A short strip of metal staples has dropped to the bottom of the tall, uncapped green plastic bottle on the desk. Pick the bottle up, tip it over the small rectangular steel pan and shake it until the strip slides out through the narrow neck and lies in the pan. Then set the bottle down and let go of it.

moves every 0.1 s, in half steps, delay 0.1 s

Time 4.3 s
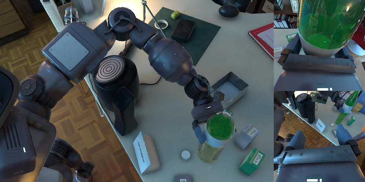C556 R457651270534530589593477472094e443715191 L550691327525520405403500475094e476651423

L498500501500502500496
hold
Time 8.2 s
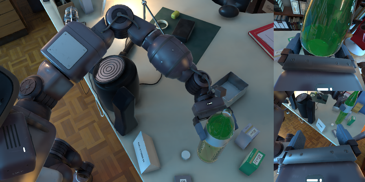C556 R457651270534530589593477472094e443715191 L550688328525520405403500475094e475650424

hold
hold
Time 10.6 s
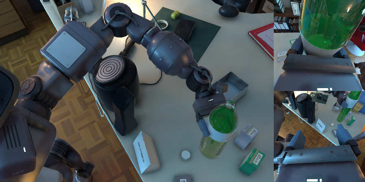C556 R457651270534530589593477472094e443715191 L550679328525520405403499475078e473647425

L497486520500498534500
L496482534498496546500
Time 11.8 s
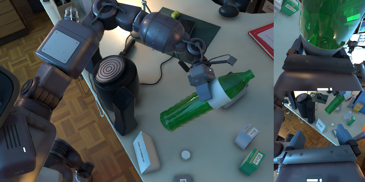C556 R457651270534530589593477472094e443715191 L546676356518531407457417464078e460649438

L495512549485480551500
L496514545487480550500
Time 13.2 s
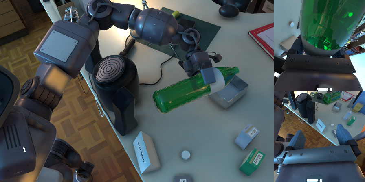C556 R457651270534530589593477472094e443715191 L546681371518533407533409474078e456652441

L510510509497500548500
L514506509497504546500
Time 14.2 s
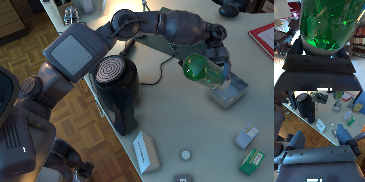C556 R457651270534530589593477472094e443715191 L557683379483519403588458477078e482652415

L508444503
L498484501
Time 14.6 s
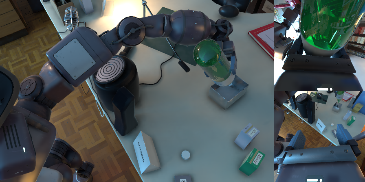C556 R456651270534530589593477472094e443715191 L558678380482514403589461478078e484653413

L502466499
L498478501
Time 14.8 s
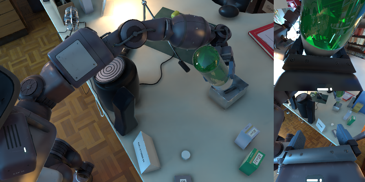C556 R458652270534530589593477472094e443715191 L559680380482514403590462478078e483652413

L498538501
L504540500
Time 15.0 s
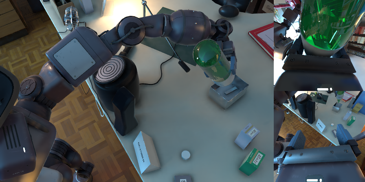C556 R456651270534530589593476472094e443715191 L558678380482515403589461478078e484653413

L503484501
L496458501
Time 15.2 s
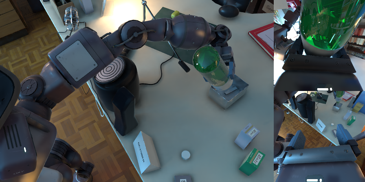C556 R458652270534530589593477472094e443715191 L560682380482514403590462478078e484653413

hold
hold
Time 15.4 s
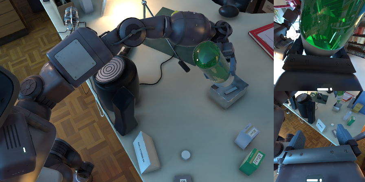C556 R456651270534530589593476472094e443715191 L559677380482514403589461478078e483652413

L502502499
hold
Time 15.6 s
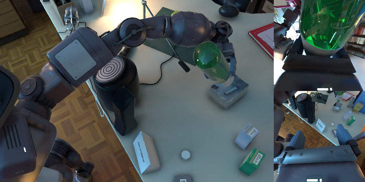C556 R457652270534530589593477472094e443715191 L559678380482514403590462478078e484652413

hold
L489504494505502490500
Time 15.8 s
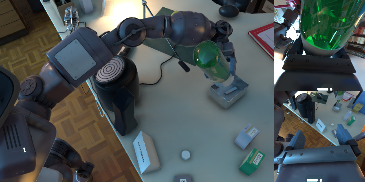C556 R457651270534530589593477472094e443715191 L559677380482514403590461478078e483652413

L477504485508502476500
L465500481511500461500
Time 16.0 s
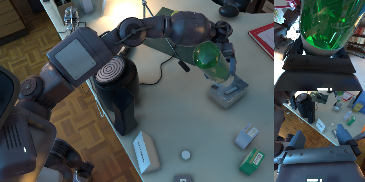C556 R457652270534530589593477472094e443715191 L558678379482517403588458476078e481649416

L462506478512496453500
L463508478510494449500
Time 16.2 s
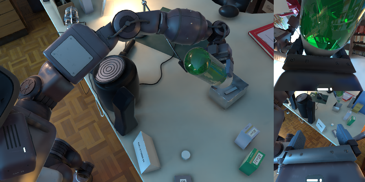C556 R457651270534530589593477472094e443715191 L553678377487525404578443475078e475646423

L467504481508494448500
L473502485508494448500
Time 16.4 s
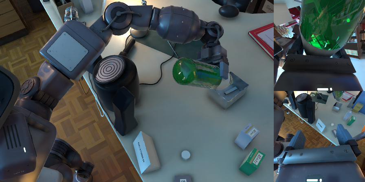C556 R457651270534530589593477472094e443715191 L550679375493528404570433475078e468646430

L480502488506494448500
L487502488503496447500
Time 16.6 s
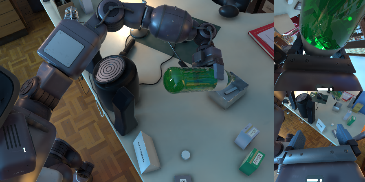C556 R457651270534530589593477472094e443715191 L547679373502532405553419474078e463648436

L492500486503498447500
L496498484505502447500
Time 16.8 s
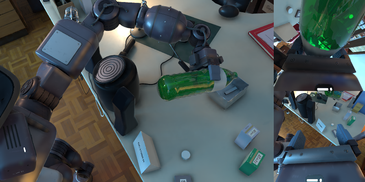C556 R457651270534530589593477472094e443715191 L546680372507532406541413474078e459650439

L499496481506504448500
L501496476506506448500
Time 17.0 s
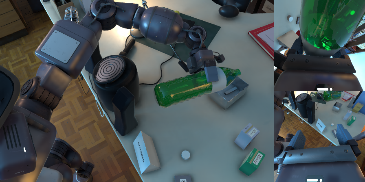C556 R457651270534530589593477472094e443715191 L546679370513532406524407472078e458651440

L502494471506510448500
L502494467508512450500
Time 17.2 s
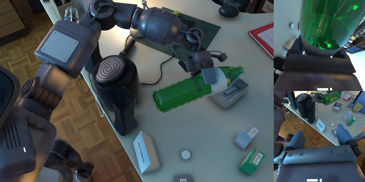C556 R457651270534530589593477472094e443715191 L546678367517531406501405469078e458651440

L503492463509514451500
L504490455511514451500
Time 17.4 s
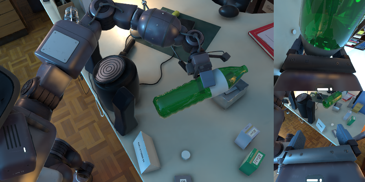C556 R457651270534530589593477472094e443715191 L547678364518531407487407466078e459650439

L503488454511516451500
L505488451512516453500
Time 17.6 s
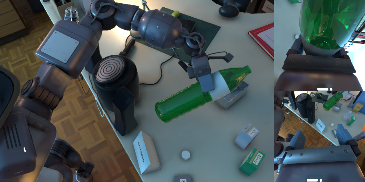C556 R457651270534530589593477472094e443715191 L547677358518532407465414464078e460649438

L504490449512518453500
L504492445509518451500
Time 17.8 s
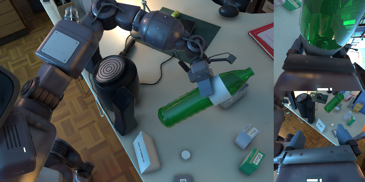C556 R457651270534530589593477472094e443715191 L547676355518532407453420463078e463647435

L504492445506518450500
L504496445506516450500e523492476
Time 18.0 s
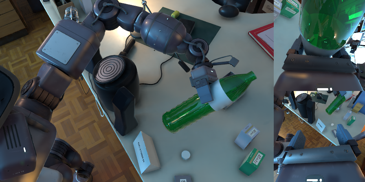C556 R457651270534530589593477472094e443715191 L548675349518532407437431464078e465645433

L506498444506514448500e524496478
Re498500501 L506504444504514449500e524498478
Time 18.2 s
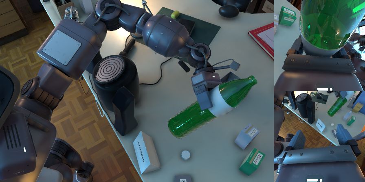C556 R457651270534530589593477472094e444715191 L548675343518531407424444467078e467645430

L505504447502512450500
L502510450501510448500
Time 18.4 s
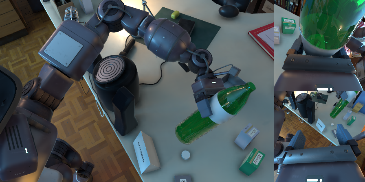C556 R457651270534530589593477472094e443715191 L549675337519529406414459470078e470645428

L503518454501508448500
L506522461500506451500
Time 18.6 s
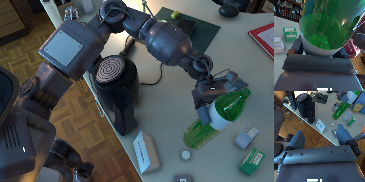C556 R457651270534530589593477472094e443715191 L549676332521525406407476473078e472645426

L503518475500504457500
L499532487500502472500
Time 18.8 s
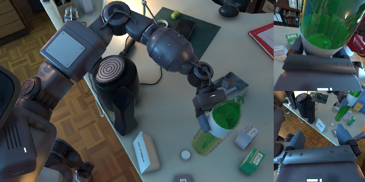C556 R457651270534530589593477472094e443715191 L550679329523522405404492475078e473647425

L500550496
L500554500
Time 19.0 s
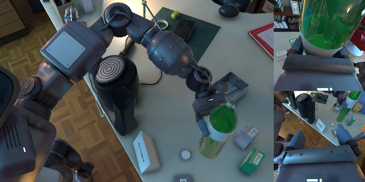C556 R457651270534530589593477472094e443715191 L550682327525520405403500475078e474648424

L500540500
L500526500
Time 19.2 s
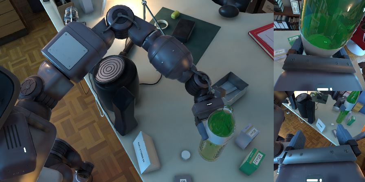C556 R457651270534530589593477472094e443715191 L550688328525520405403500475078e475649423

L500518500
L501510502
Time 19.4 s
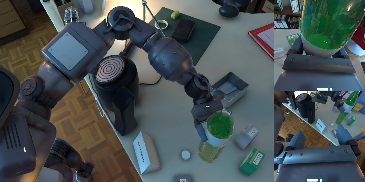C556 R457651270534530589593477472094e443715191 L550690327524520405403500475078e476650423

hold
L500502500
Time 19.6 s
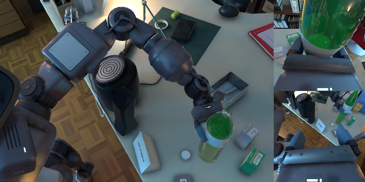C556 R457651270534530589593477472094e443715191 L550690328525519405403500475078e476650423

hold
L500502500500500500516
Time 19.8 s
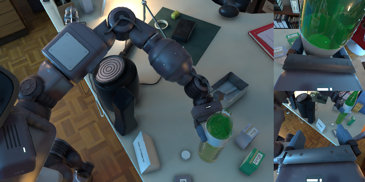C556 R457651270534530589593477472094e443715191 L550690327524520405403500475078e476650423

hold
hold
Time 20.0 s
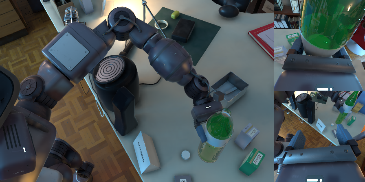C556 R457651270534530589593477472094e443715191 L550690328524519405403500475078e476650423

hold
hold
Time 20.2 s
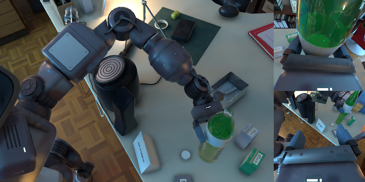C556 R457651270534530589593477472094e443715191 L550691328524520405403500475094e476650423

hold
L500500504
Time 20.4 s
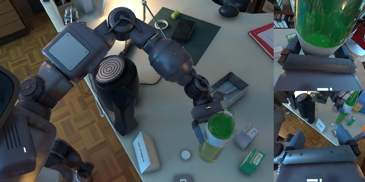C556 R457651270534530589593477472094e443715191 L550691328524519405403500475094e476650423

L494500524
L488496547
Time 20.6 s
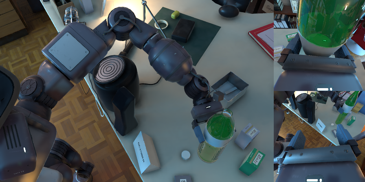C556 R457651270534530589593477472094e443715191 L550691329525519405403500475094e475650424

L479484579
L473472596
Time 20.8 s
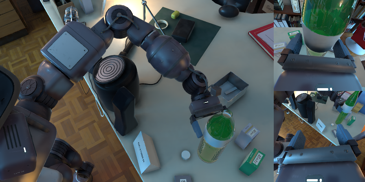C556 R457651270534530589593477472094e443715191 L548690336525519405403500475094e471650429

L474450600
L477434590
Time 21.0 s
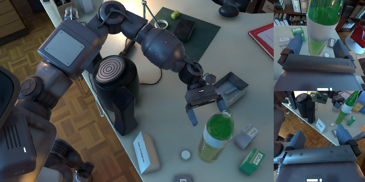C556 R457651270534530589593477472094e443715191 L545685347525519405403500475094e463650435

L484426569
L489432549
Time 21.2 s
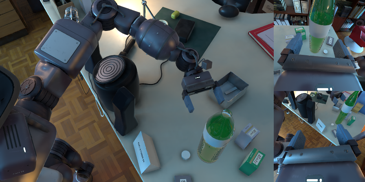C556 R457651270534530589593477472094e443715191 L543677355525519405403500475094e457650440

L494458524
L499484509
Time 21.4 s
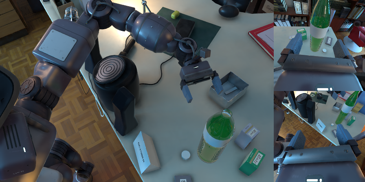C556 R457651270534530589593477472094e443715191 L542672358525520405403500475094e455651442

L500498500
hold
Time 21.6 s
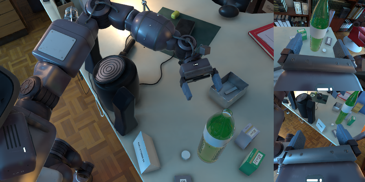C556 R457651270534530589593477472094e443715191 L542672358524520405403500475094e455651442

hold
hold
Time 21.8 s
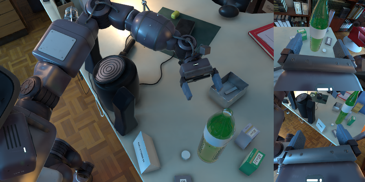C556 R457651270534530589593477472094e443715191 L542672358524519405403500475094e454651442

L500502500
hold
hold
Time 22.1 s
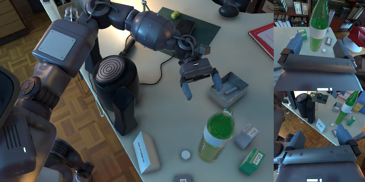C556 R457651270534530589593477472094e443715191 L542672358524519405403500475094e454651442

hold
hold
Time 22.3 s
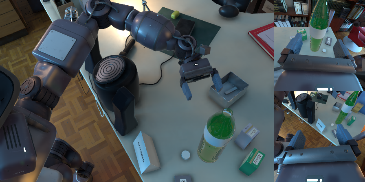C556 R457651270534530589593477472094e443715191 L542672358524519405403500475094e454651442

hold
hold
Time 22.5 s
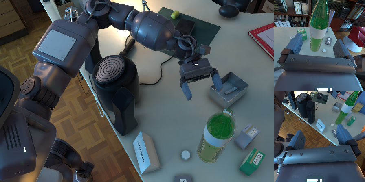C556 R457651270534530589593477472094e443715191 L542672358524519405403500475094e454651442

hold
hold
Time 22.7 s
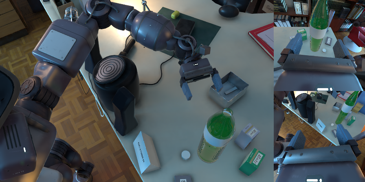C556 R457651270534530589593477472094e443715191 L542672358524519405403500475094e454651442

done
